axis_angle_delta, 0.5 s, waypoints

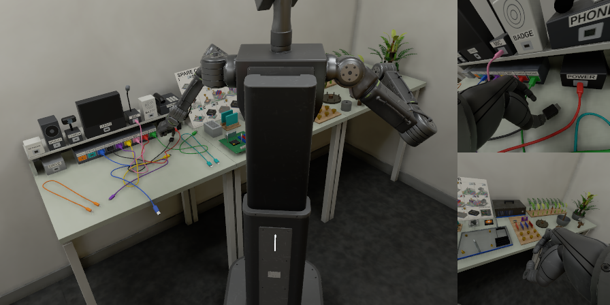R 423 -301 262, 4 50 -87, 100 -9 0, 8, tips 15 25 91, 15 55 92, 5 36 62, -8 34 56, -18 33 50. L 425 531 48, 32 -3 -95, -10 -99 0, 18, tips 13 -18 104, 13 -61 105, 5 -36 62, -9 -34 56, -18 -33 50. Base. Camera -1088 1 935, 83 13 -54, 12 -99 -5

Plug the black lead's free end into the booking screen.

right position: 0.0 0.0 0.0; rotation: -1.00 -0.02 0.06 0.1
left position: -0.1 0.0 0.1; rotation: 0.02 0.84 -0.55 0.9; gripper: 2.1; thumb: 0.0 0.3 0.1; index: 0.1 -0.4 0.2; middle: 0.0 0.0 0.6; ring: 0.0 0.0 0.0; little: 0.0 0.0 0.0
